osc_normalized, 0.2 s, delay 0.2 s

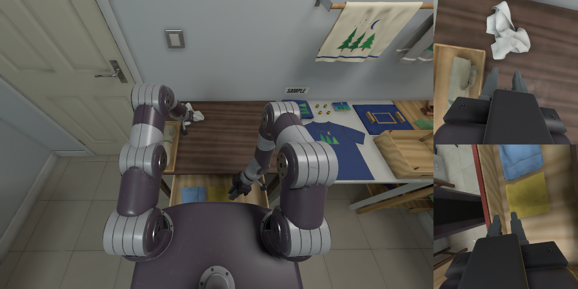R 250 -71 812, -30 47 -83, 94 0 -34, 22. L 648 166 896, 51 -2 -86, -3 -100 0, 32. Base. Head 0 57. Camera 13 0 1631, 54 0 -84, 0 -100 0

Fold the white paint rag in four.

[0.000, 0.000, 0.000, 0.000, 0.000, 0.000, 0.53, 0.134, 0.050, -0.150, 0.001, -0.056, 0.026, 0.33, 0.000, 0.000, 0.000, 0.000, 0.000]
